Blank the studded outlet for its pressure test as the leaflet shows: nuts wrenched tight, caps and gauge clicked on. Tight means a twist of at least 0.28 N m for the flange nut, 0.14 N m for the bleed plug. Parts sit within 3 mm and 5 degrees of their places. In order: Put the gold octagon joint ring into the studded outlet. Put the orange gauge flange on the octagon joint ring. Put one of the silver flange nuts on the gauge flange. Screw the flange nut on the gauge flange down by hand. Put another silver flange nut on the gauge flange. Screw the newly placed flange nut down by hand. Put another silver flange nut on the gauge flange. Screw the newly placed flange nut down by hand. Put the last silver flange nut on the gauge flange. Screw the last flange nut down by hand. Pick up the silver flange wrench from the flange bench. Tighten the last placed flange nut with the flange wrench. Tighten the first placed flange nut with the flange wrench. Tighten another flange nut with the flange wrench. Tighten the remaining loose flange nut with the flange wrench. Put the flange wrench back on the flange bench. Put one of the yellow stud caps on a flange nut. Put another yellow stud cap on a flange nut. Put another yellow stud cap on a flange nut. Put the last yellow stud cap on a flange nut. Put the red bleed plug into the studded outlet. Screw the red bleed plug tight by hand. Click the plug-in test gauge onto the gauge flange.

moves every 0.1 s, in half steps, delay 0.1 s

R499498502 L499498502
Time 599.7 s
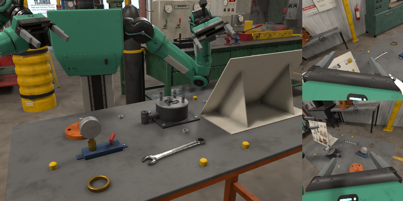C521 R421524457576552461453504412110e302547472 L559531474512536408408540504110e566587576

Le506490512
Le514474532
Le520462544
Le520458544
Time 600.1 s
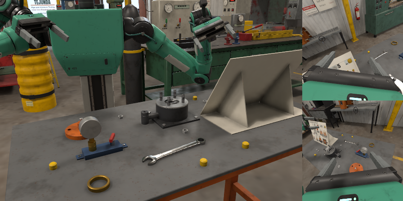C521 R421524457576552462453504412110e302546472 L559532474512536408408540504110e567584579

Le516458542
Le514460538
hold
R498500503
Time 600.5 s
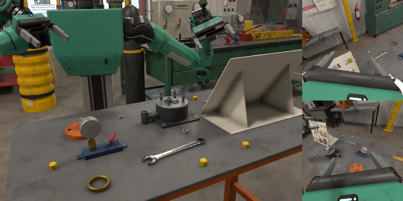C521 R421524457576552462453504412110e302546472 L559532474512537408408540504110e571576588

hold
hold
hold
B498496499
B493486498
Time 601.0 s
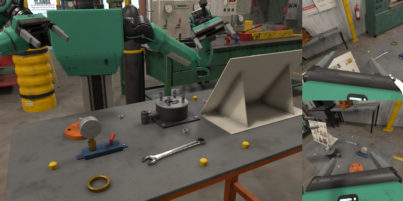C521 R421525457576552462453504412110e302547472 L559532474512536408408539504110e571575589

B488473497
B482460496
B478451494
L490494503 B475447493
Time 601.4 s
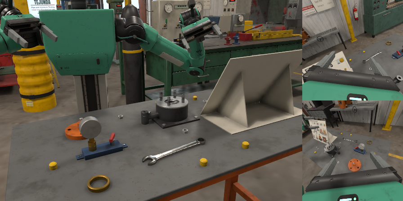C521 R406525461575553461452504412110e289546477 L544532477511537408408539505110e560575591

B475446493
B475446493
L503500502 B478451494
B481459495
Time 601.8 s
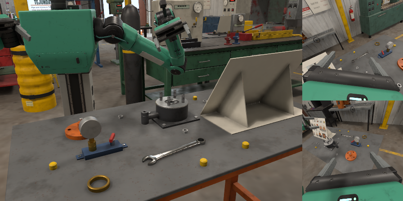C521 R383524469575552459450504413110e264547487 L521531481509536407408540506110e537575596

B486470496
B492483498
hold
hold
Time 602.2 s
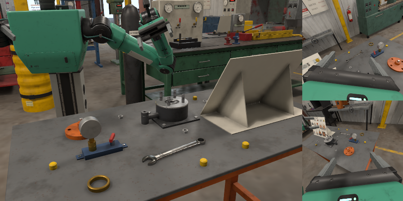C521 R366524474575552458449504414110e249547494 L504531485509536407409540507110e523575599

hold
hold
hold
hold
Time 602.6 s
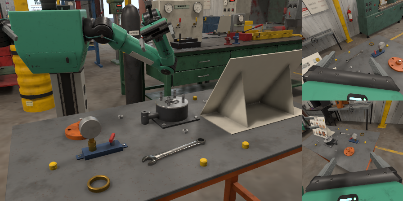C521 R368525473574552459449504414110e249547494 L506532485508536407408540507110e523575599

hold
hold
Le497508491
Le489528473
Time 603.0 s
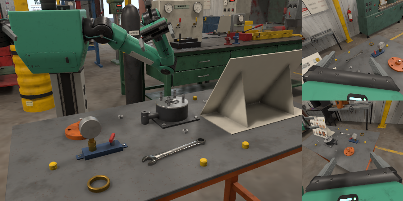C521 R368524473574552459449504414110e249547494 L506532485508537407408540507110e523575599

L498498503e483542457
Le480546448
Le477546444
Le474544442
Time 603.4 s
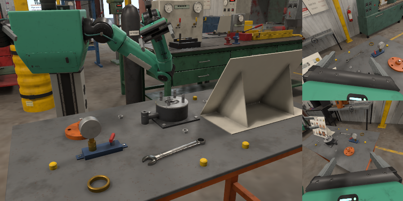C521 R368525473574552459449504414110e249547494 L506531485508536407408540507110e519583592

Le472542441
Le470540437
Le468538433
Le469532436
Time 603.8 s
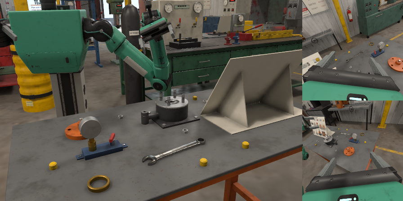C521 R368524474574552459449504414110e249546494 L506531485508536407408540507110e513593579

hold
hold
hold
L491500482503500509500
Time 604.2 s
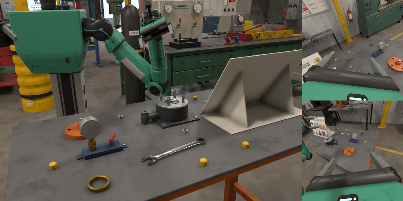C521 R368524474574552459449504414110e249546494 L506531485508536407409540507110e509597571

L480500455507500522500e517480461
L469500428510502531500e521468440
L459502410513502538467e521462425
L454502399515500542500e516458412
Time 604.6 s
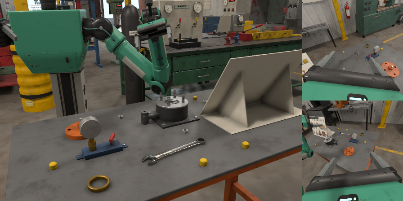C521 R368524474574552458449504414110e249546494 L502532476502542409404526509110e512593563

L453500394519500539500e508456402
L453500391524502521500e507444396
L454504392528504505500e502434393
L454504392530506498500e488432388
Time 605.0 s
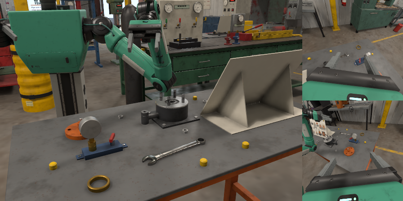C521 R368525473574552458449504414110e249546494 L491533450490557418401500512077e515582543

L454504392529506496500e472438387
L453512394529506496500e477430402
L455526398529506496500e473436414
L461542404528506495500
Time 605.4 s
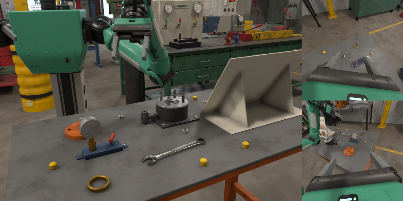C521 R368525473574552459449504414110e249546494 L482536426489574434401500516077e511567521

L462560407525506495500
L465574416519504496500
L468584423514504497500
L470590429511504498500
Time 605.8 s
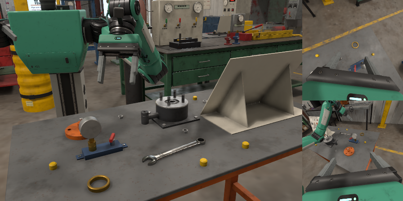C521 R367525473574552459449504414110e249546494 L474550407490585448402500519077e502561506

L473598433508502498500e447516467
L474602439508502498500e447520472
L476606443507502497500e449518475
L479600452506502499500
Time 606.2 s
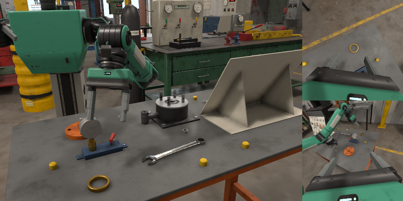C521 R367525474574552458449504414110e249546494 L469571393490589456402500521077e492563500

L481590461504502501500
L486570471503502499500
L491546482501500498500
L496522492
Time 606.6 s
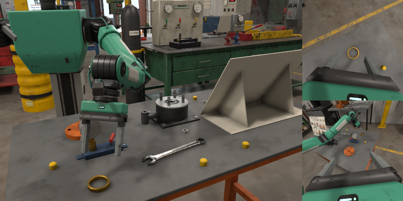C521 R367525473574552459449504414110e249546494 L466588384490591459402500522077e484565496

L498506499
hold
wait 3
L499496504
hold
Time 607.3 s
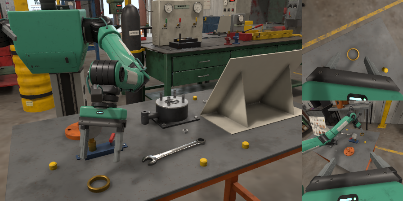C521 R367525473574552459449504414110e249546494 L465590384491591459402500522077e483565495

hold
hold
L497516498
L492534494
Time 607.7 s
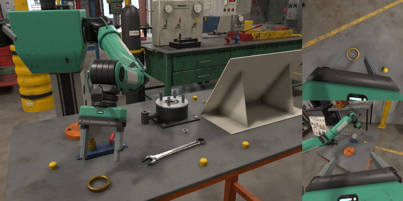C521 R367525474574552459449504414110e249546494 L465590384491591459402500521077e483565496

L491548492
L492548490500502500500
L493540493
L496528495
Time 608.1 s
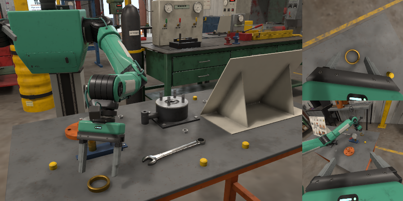C521 R367525473574552459449504414110e249546494 L463600381490591459403500522077e480567495

L498522496
L499520497
L498512499
L499502502
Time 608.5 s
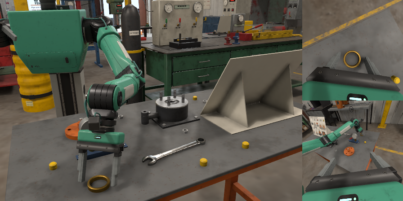C521 R367525474574552459449504414110e249546494 L463605380490591459403500522077e478568495

hold
hold
L501498503500500500474
hold
hold
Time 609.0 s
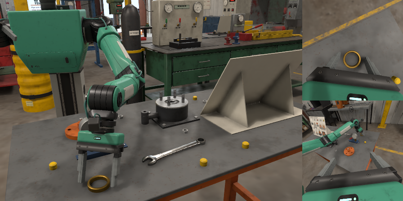C521 R367524474574552459449504414110e249546494 L463606380490591459403500522073e478568495

hold
L501494503
L501476503e493494493
L501454503e496488492
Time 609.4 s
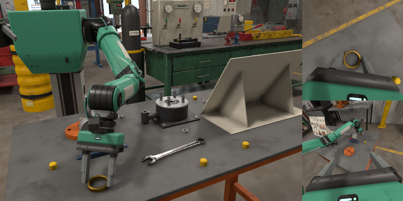C521 R367525473574552459449504414110e249546494 L463605380490591459403500522057e478568495

L500434507
L504420512500498500500
L509400518
L515388527500498500500
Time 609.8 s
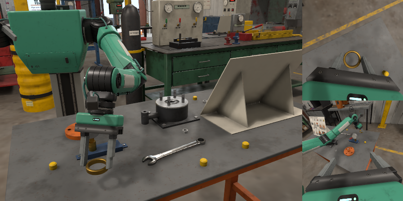C521 R367525473574552459449504414110e249546494 L463591381491591459402500522057e480565494

L525396548500498500500e535478509
L540414573500496500500e549500528
L553438593500488500500e561516546
L559458605502480501500e565522558
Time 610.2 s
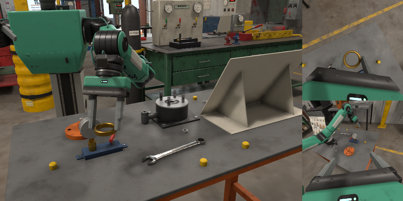C521 R367525473575552459449504414110e249546494 L470570393492590458402500519056e489562497

L560474608502476501500
L562482609502474501500e578508577
L562490612502476501500e581502584
L564492613500478500500e583490592
